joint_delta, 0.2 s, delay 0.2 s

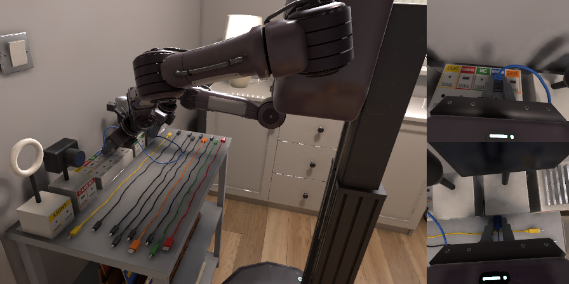R joints 9 -5 2 89 14 -72 -16, 588 -227 49, 42 0 -91, -1 -100 0, 17. L joints 73 2 -110 57 -34 -40 136, 671 -30 66, 70 -1 -71, -1 -100 0, 17. Torso joints 784. Base. Camera 125 759 567, 19 -87 -45, -97 -24 5

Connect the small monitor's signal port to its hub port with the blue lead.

R498500500502500498500515 L501501502502496499500515 B499500500
